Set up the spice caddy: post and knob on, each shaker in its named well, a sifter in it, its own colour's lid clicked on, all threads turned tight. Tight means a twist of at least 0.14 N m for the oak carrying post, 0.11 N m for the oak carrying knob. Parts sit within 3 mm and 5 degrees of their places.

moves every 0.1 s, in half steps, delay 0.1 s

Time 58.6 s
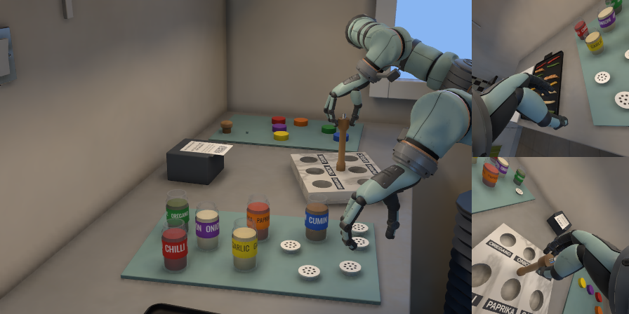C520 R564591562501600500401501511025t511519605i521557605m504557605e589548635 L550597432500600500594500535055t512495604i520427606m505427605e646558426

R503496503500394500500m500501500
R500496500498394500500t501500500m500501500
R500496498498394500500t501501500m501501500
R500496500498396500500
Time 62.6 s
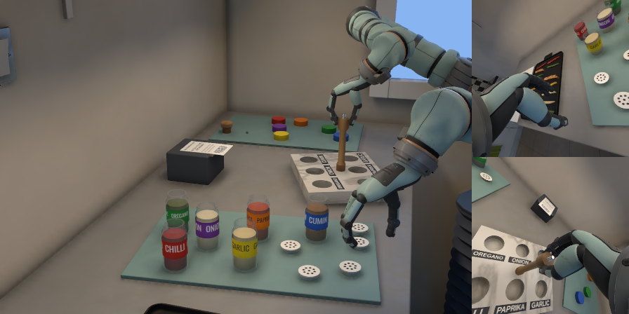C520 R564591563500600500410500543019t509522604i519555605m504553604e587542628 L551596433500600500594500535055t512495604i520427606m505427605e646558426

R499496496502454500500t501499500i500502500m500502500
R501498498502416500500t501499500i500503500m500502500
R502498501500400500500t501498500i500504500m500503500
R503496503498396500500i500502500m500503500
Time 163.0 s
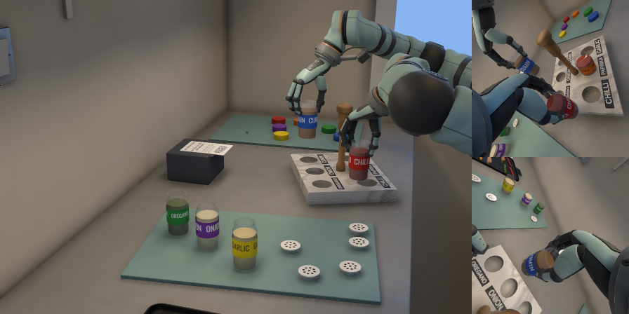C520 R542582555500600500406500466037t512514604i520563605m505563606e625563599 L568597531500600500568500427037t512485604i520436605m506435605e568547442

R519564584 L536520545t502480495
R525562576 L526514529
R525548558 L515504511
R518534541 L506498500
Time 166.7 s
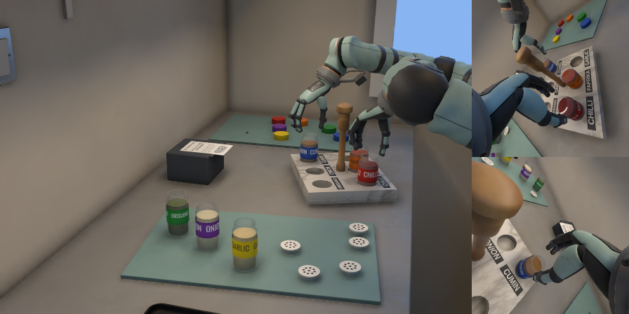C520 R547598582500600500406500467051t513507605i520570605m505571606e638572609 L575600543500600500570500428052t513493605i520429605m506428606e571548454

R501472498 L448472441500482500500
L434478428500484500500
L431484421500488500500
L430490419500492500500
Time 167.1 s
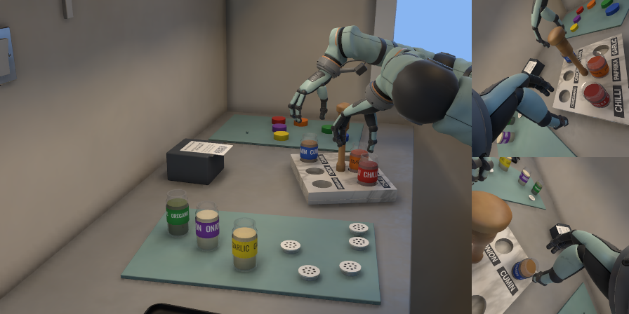C520 R547594582500600500406500466054t513506605i520572605m505573605e637570609 L563594530500600500578500438055t513495605i520427605m506427606e569544443

L430494419500492500500
L428494419499492502500
L429496421499494502500
L429498421500496500500
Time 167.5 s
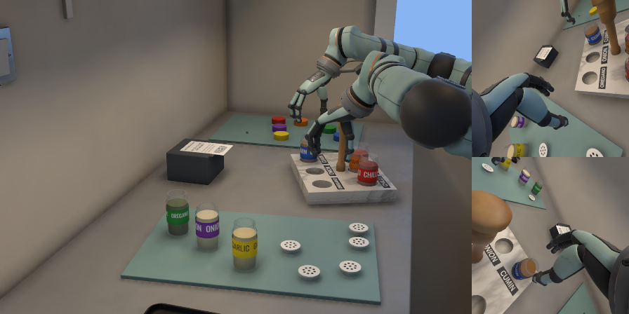C520 R547594582500600500406500466054t513506605i520572605m505573605e637570609 L549594514500600501581500442055t513495605i520427605m506427606e568547425

L429498421500496500500
L428500419498496500500
R501496498 L431504421
L431506421500498500500
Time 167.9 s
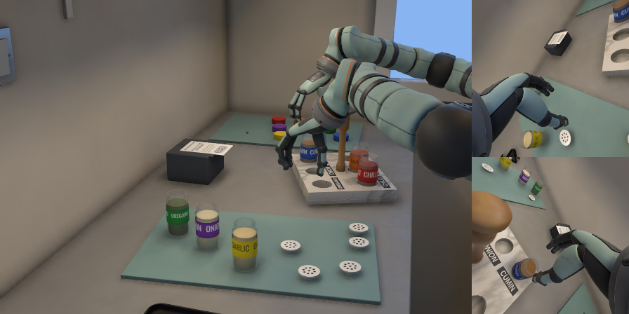C520 R547594582500600500406500466054t513506605i520572605m505573605e637570609 L533594497500600500583500444055t513495605i520427605m506427606e569551410

L431508421
L433512420500498502500
L433514420499496502500
L437512423
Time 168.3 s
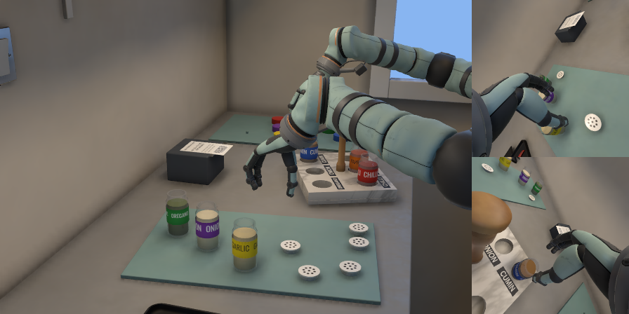C520 R547594582500600500406500466054t513506605i520572605m505573605e637570609 L515597477500600501584500445055t513495605i520427605m506427606e571557400

L450510438500498500500
L464506455
L482500478
L498498492
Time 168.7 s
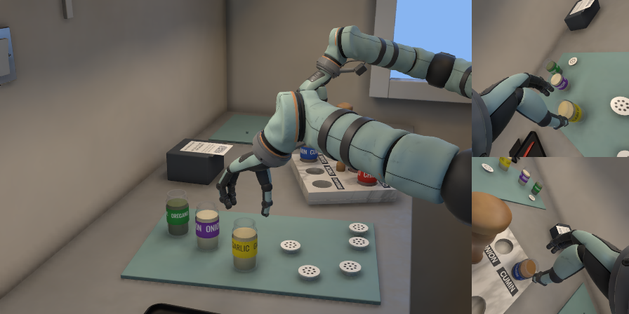C520 R547594582500600500406500466054t513506605i520572605m505573605e637570609 L505600465501600501584500446055t513495605i520427605m506427606e572560395

hold
hold
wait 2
R502498500 L502496501
R502498501 L500496502
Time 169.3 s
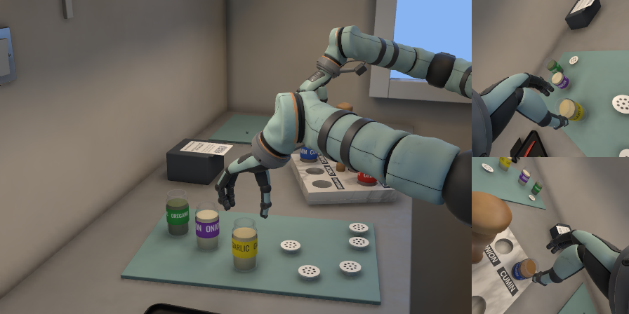C520 R547594582500600500406500466054t513506605i520572605m505573605e637570609 L505600465500600500585500447055t513495605i520427605m506427606e572560395

hold
hold
hold
L504510499e497500505
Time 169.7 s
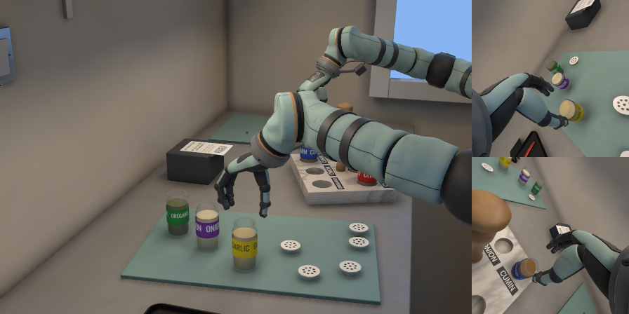C520 R547594582500600500406500466054t513506605i520572605m505573605e637570609 L505600465500600500585500447055t513495605i520427605m506427606e572560395

L504524499
L502534500
L502540500
L504536499
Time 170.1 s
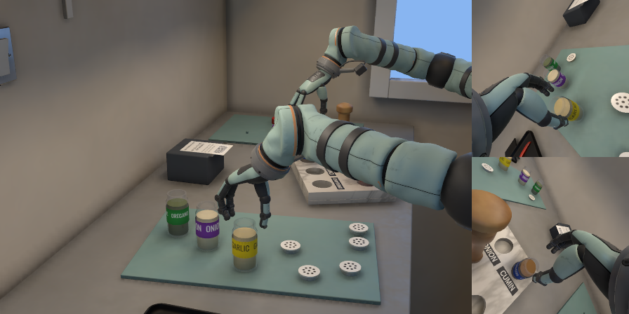C520 R547594582500600500406500466054t513506605i520572605m505573605e637570609 L505606465500600500585500447055t513495605i520427605m506427606e572561395

L504524499
L504512499
L502502500
hold
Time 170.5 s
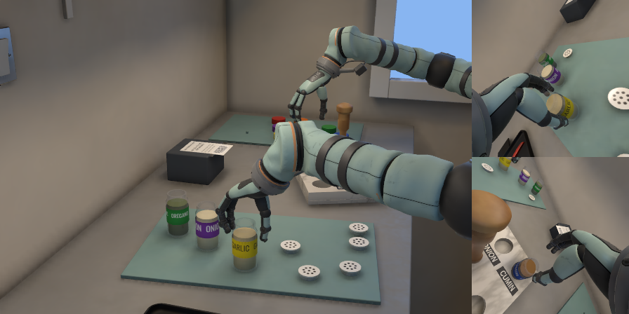C520 R547594582500600500406500466054t513506605i520572605m505573605e637570609 L505611465500600500585500447055t513495605i520427605m506427606e572564395

hold
Lt500497500i500503500m500503500
Lt500492500i500509500m500509500
Lt500488500i500513500m500512500
Lt500489500m500511500
Lt500496500i500505500m500500499
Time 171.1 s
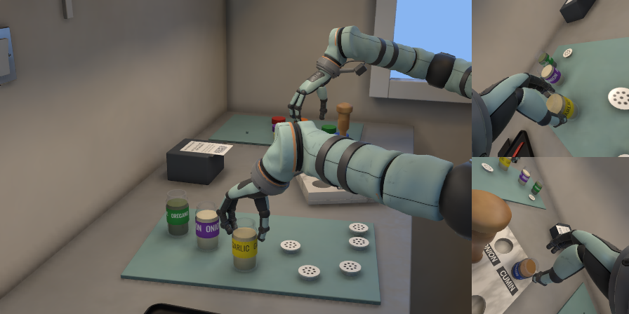C520 R547594582500600500406500466054t513506605i520572605m505573605e637570609 L505611465500600500585500447042t513489605i520434605m506434606e572564395

Li499501500m500502499
Lt501489498i499504499m499506498
Lt501481496i499508498m499511497
Lt502480496i499509498
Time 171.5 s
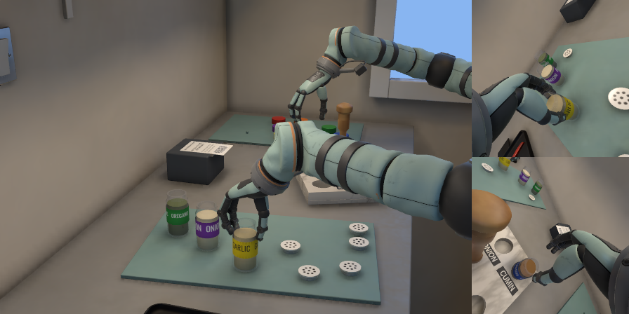C520 R547594582500600500406500466054t513506605i520572605m505573605e637570609 L505611465500600500585500447038t513487605i520437605m506435605e572564395

Lt501479495i499511498m500512497
L502494500
L504480499m500512497
L504462501
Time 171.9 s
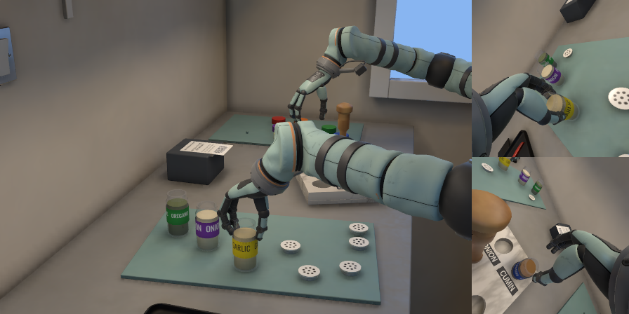C520 R547594582500600500406500466054t513506605i520572605m505573605e637570609 L505611465500600500585500447036t513486604i520438605m505436605e572564395

L512446507
L521438511
L522446513
L517462510
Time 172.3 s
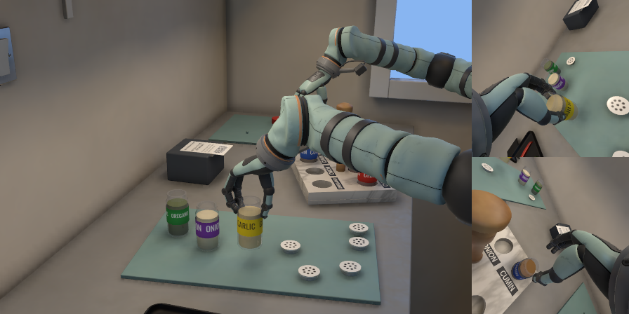C520 R547594582500600500406500466054t513506605i520572605m505573605e637570609 L507600467500600500585500447036t513486604i520438605m505436605e573560395

L512480505
hold
L502496500
hold
B500500499
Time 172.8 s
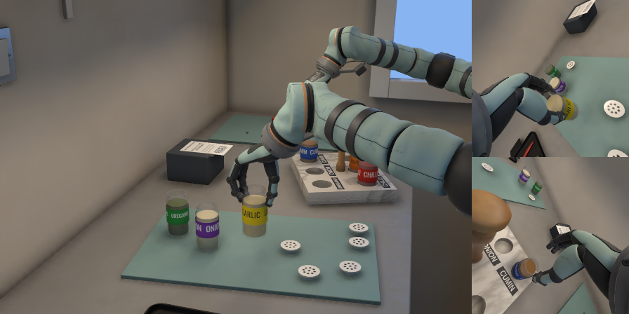C520 R547594582500600500406500466054t513506605i520572605m505573605e637570609 L509597468500600500585500447036t513486604i520438605m505436605e573558395

B499501492
B496504479
B494507464
B492509452
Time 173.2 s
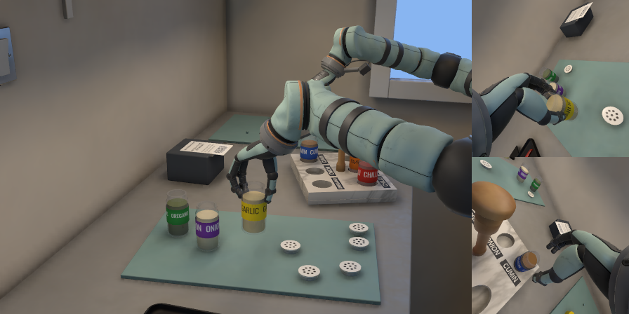C520 R552594587500600500405500470054t513506605i520572605m505573605e641570609 L509597474500600500582500443036t513486604i520438605m505436605e571558397

B490511441
B488512434
B488513430
B488513429
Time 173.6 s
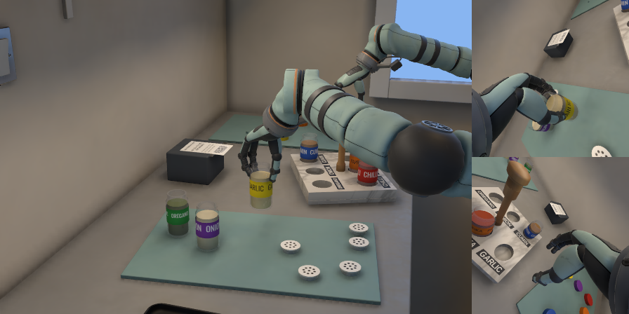C520 R577594602500600500401500488054t513506605i520572605m505573605e667570608 L514597499500600500570500429036t513486604i520438605m505436605e561558412

B489513431
B490512437
B491510447
B493507459
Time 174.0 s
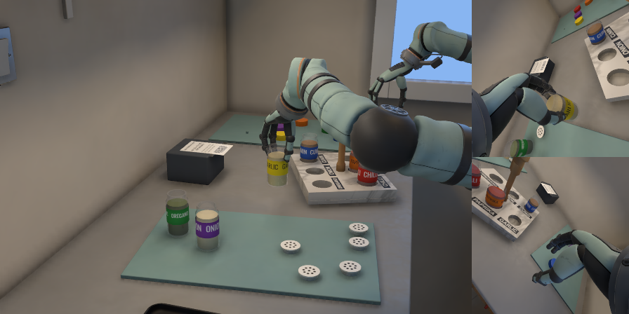C520 R607594614500600500400500508054t513506605i520572605m505573605e697570601 L524597526500600500554500416036t513486604i520438605m505436605e553558431

B495505472
B498502487
hold
hold
